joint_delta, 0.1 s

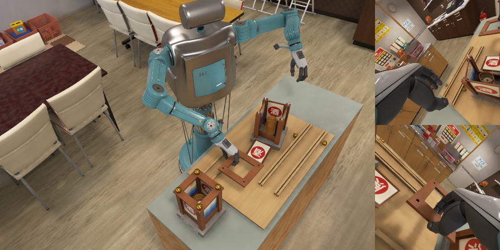R joints 101 30 -125 90 54 -31 65, 575 -129 963, 4 1 -100, 92 39 5, 26, tips 16 25 124, 21 66 125, 4 67 126. L joints 99 89 -79 131 75 -74 44, 400 361 1154, 0 0 -100, -100 0 0, 34, tips 15 -22 124, 24 -72 125, 6 -71 125. Torso joints 381. Base. Camera 1279 -565 2101, -65 22 -73, 42 90 -10

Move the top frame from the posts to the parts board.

R419491512428430531527485t502525492i500484495m500491497 L499500499500499502500499t500500500i500500500 B500500500
